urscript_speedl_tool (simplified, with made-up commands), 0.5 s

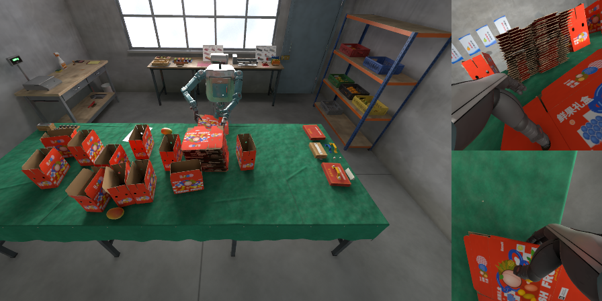R -285 1240 1867, 72 38 -59, -41 91 10, 39, tips 15 20 124, 21 75 125, 4 72 126. L -39 1271 1764, -31 89 -32, -7 32 95, 96, tips 15 12 123, 21 -105 124, 4 -106 126. Base. Camera 1322, 1 67 74, 100 -1 0

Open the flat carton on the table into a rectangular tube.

right: speedl(in_tool([-0.002, -0.014, 0.001, -0.09, -0.01, -0.10]), a=5)
right: rq_move(74)
right: set_thumb([0.000, -0.014, 0.000])
right: set_index([0.000, 0.007, 0.002])
right: set_middle([0.000, 0.027, -0.002])
left: speedl(in_tool([-0.002, 0.005, 0.015, -0.01, -0.07, 0.01]), a=5)
left: rq_move(0)
left: set_thumb([0.000, 0.000, 0.000])
left: set_index([0.000, 0.000, 0.000])
left: set_middle([0.000, 0.000, 0.000])
set_base([0.000, 0.000, 0.000])
